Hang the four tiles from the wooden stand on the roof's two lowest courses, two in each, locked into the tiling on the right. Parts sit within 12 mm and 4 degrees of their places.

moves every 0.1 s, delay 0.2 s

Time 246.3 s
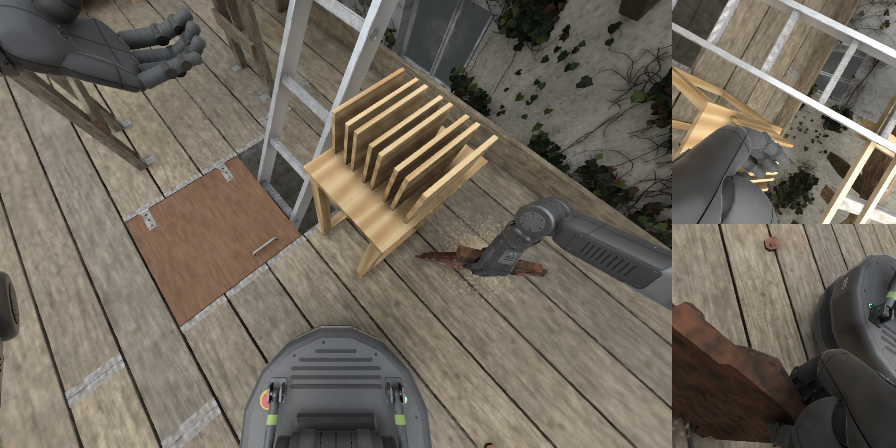C569 R604660289504594535485535408013t515538623i522567627m504566627r487570623l467580611e630569236 L453536331586477546501411455067t515494624i521412625m504412625r488411622l473413610e380578250 E500540

R498508470509501498500
R498511467510501497500
R497513467510500497500
R498515466510500497500
R499516467511501497500
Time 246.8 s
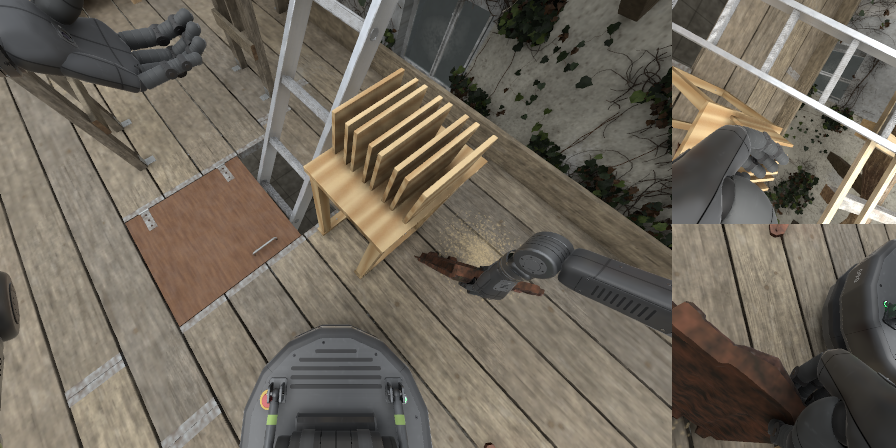C569 R600664276507588548486548414013t515538623i522567627m504566627r487570623l467580612e634564228 L453536331586477546501411455067t515494624i521412625m504412625r488411622l473413610e380578250 E500540

R499517467511501497500
R499519469511500496500
R499520471511500496500r499501500
R499522472511501497500
R500523473511501497500e496515495
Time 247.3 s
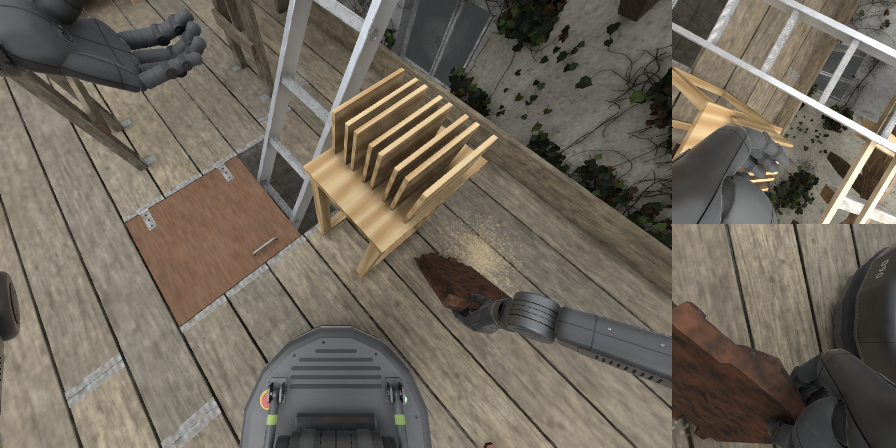C569 R596671259510577563489564424013t515538623i522567627m504566627r487570623l467580611e635562221 L453536331586477546501411455067t515494624i521412625m504412625r488411622l473413610e381578251 E500540

R501524474511501496500
R501524477511501496500
R501526478511501496500
R502526480511501497500
R503527481511501497500
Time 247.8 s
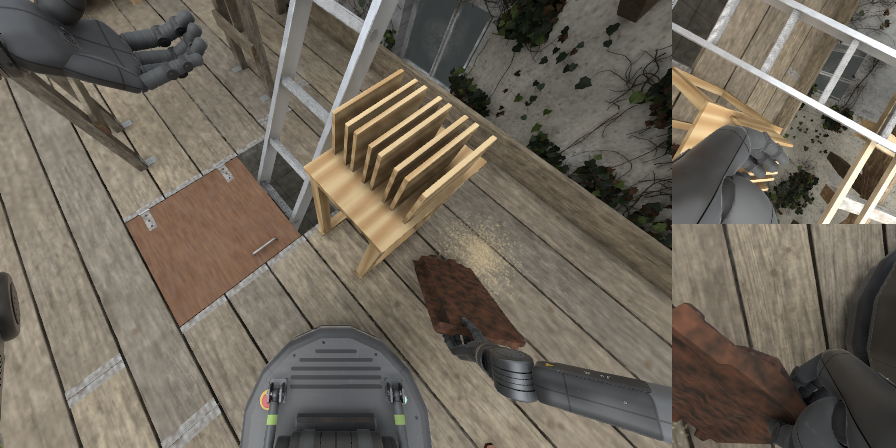C569 R592682243513564576491577437013t515538623i522567627m504566627r486570623l467581611e633572217 L453537331586477546501411455067t515494624i521412625m504412625r488411622l473413610e381579251 E500540

R503528482512502497500
R501528483512502497500
R498525483510501498500
R497522482508501499500
R498519485507501499500
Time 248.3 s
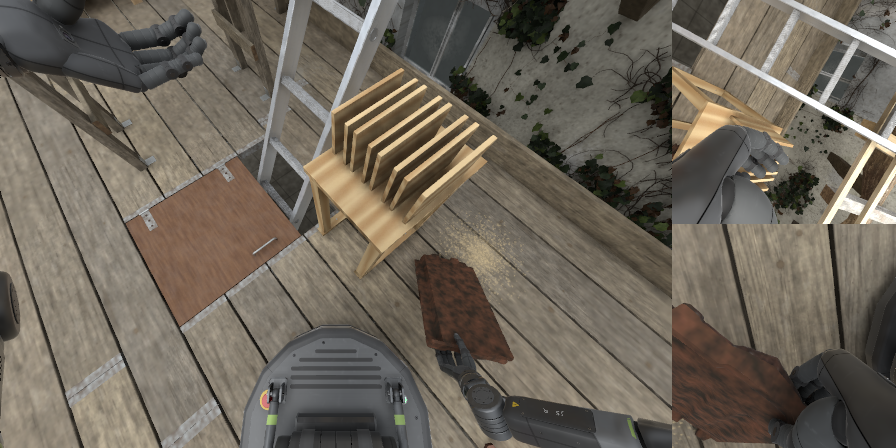C569 R591696232516547587496588453013t515539623i522568627m504566627r487571623l468581611e625587208 L453536331586478546501411455067t515494624i521412625m504412625r488411622l473413610e380578250 E500540

R499517488507501499500
R500511493
hold
hold
hold
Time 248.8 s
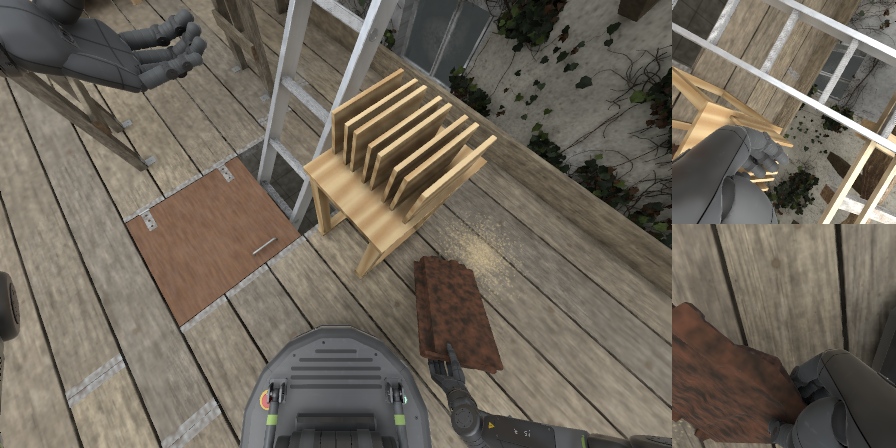C569 R588706225517537592499593463013t515539623i522568627m504566627r487571623l468581611e615599201 L453536331586478546501411455067t515494624i521412625m504412625r488411622l473413610e380578251 E500540

hold
B498501500
B491505499
B478512498
B465520498
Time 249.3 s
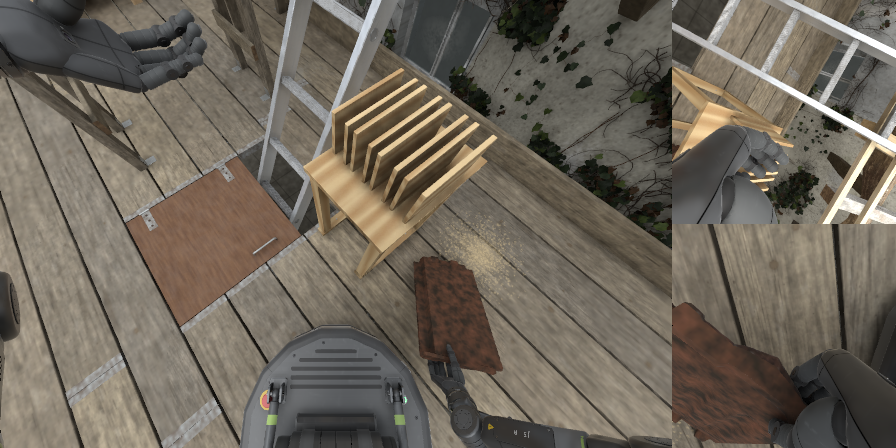C569 R588706225517537591498593463013t515539623i522568627m504566627r487571623l468581611e615599201 L453536331586478546501411455067t515494624i521412625m504412625r488411622l473413610e380578251 E500540

R498495495499501502500 B455526497
B450529496
B450529496
R497496495 B454526496
B463521497
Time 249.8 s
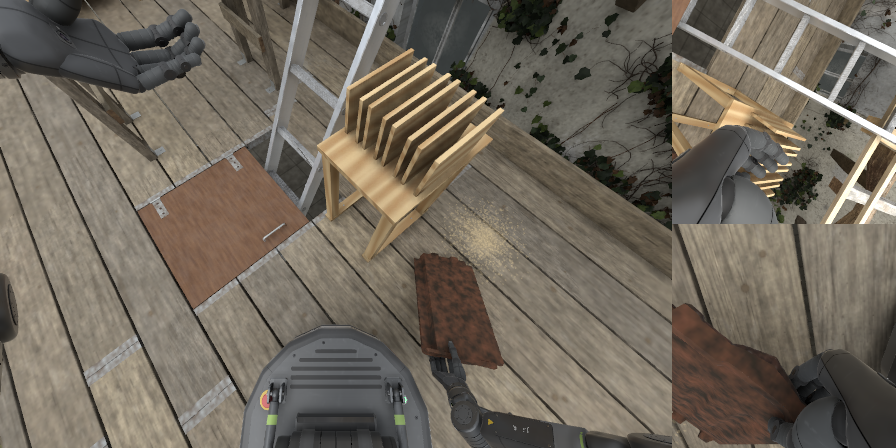C569 R590706227518535592500593464013t516540623i523569628m504567628r487571623l469582611e616599204 L452536331586477546501411455067t515494624i521412625m504412625r488411622l473413610e381578253 E500540

B476514498
B489507499
hold
hold
hold
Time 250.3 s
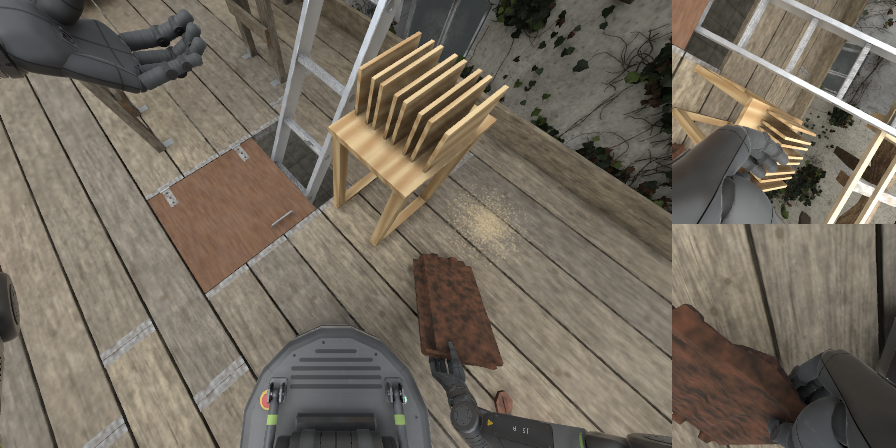C569 R589706227518535592499593464013t516540623i523569628m504567627r487571623l469582611e615599201 L452536331586477546501411455067t515494624i521412625m504412625r488411622l473413610e380579251 E500540

hold
hold
hold
hold
hold
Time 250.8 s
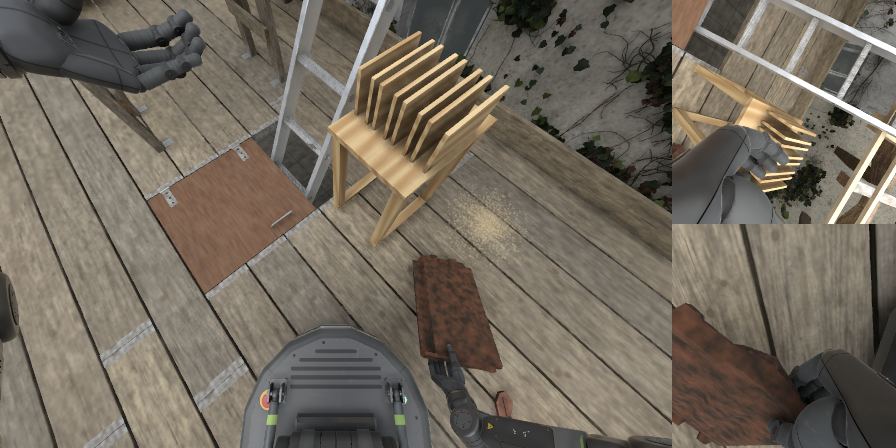C569 R588706225517536591499593463013t516540623i523568628m504567627r487571623l468582611e614599200 L452536331586478546501411455067t515494624i521412625m504412625r488411622l473413610e379578250 E500540

hold
hold
R500499500500500500500 B498501500
B493504500
B484508500
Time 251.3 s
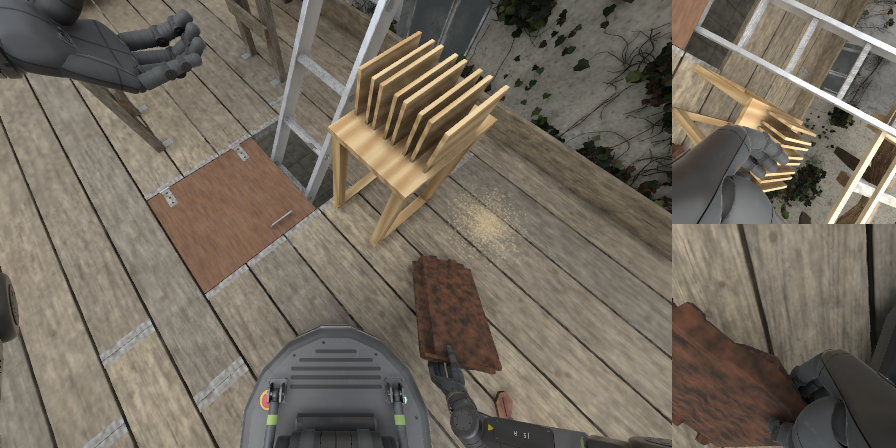C569 R588706224517537591499593463013t516540623i523569628m504567627r486571623l468582611e615599200 L452536331586478546501411455067t515494624i521412625m504412625r488411622l473413610e380578250 E500540

B474513499
B465518499
B458523499
B452526499
B447529499
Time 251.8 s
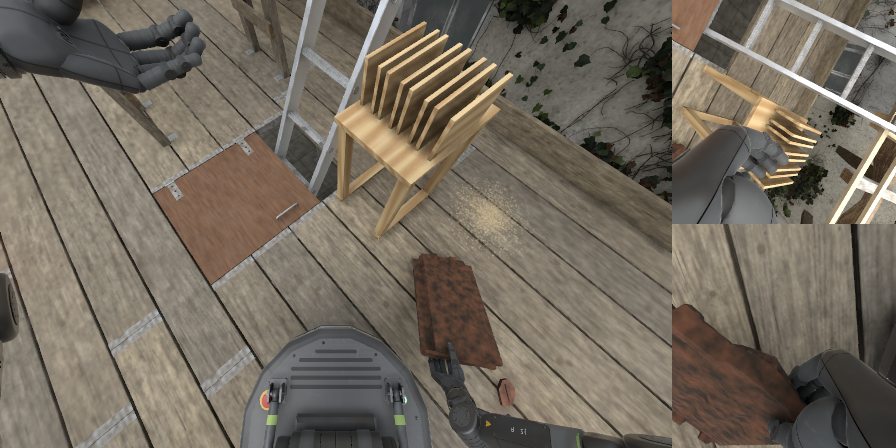C569 R589706226517535592501593464013t516540623i523569628m504567628r487571623l469582611e615600202 L452536330586478546501411455067t515494624i521412625m504412625r488411622l473413610e381578252 E500540

B442531499
B439532499
B438532500
B437532500
B439532499
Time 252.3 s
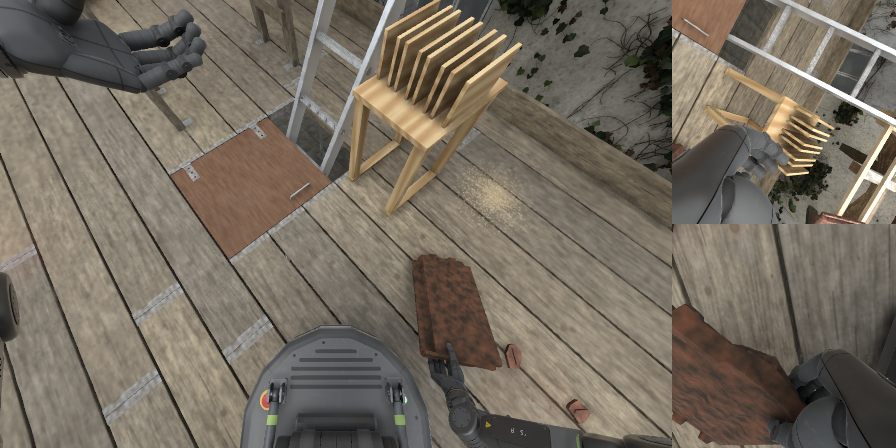C569 R588707226517535592501593464013t516540623i523569628m504567628r487571623l469582611e615600204 L452536331586478546501411455067t515494624i521412625m504412625r488411622l473413610e381579254 E500540

B443531498
B446528499
B451525500
B458522500
B465518500
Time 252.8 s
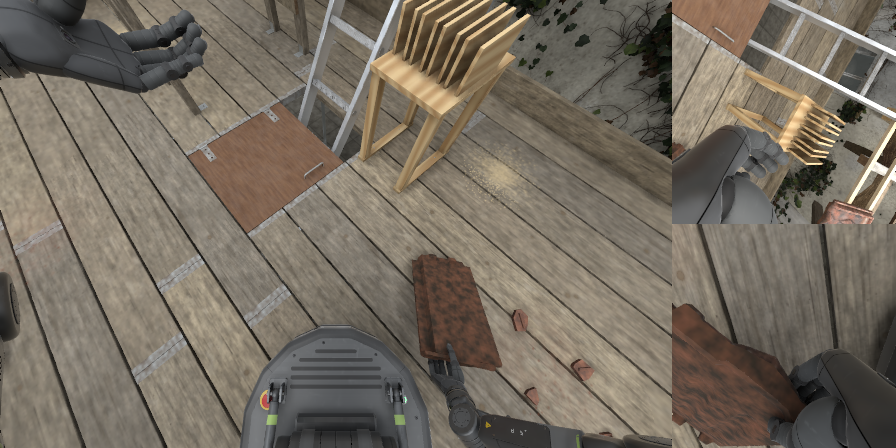C569 R589707226517535592501593464013t516540623i523569628m504567628r487571623l469582611e615600203 L453536331586478546501411455067t515494624i521412625m504412625r488411622l473413610e381578253 E500540

B474514500
B483509500
B492505500
hold
hold
